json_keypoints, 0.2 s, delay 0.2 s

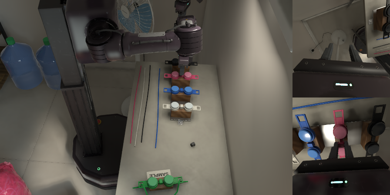R 442 -20 100, 0 -1 -100, 22 98 -1, 17. L 502 294 194, 0 -1 -100, -55 -83 0, 47. Base. Camera 133 -992 1057, 8 65 -76, 99 -13 -1
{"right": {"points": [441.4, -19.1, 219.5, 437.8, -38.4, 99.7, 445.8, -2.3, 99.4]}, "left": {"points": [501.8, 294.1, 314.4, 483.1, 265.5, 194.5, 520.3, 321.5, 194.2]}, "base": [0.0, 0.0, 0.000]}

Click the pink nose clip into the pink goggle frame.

{"right": {"points": [442.2, -18.7, 211.0, 440.5, -29.3, 91.1, 444.7, -9.8, 91.0]}, "left": {"points": [501.9, 292.4, 315.0, 483.2, 263.9, 195.2, 520.4, 319.8, 194.9]}, "base": [0.0, -0.1, 0.000]}
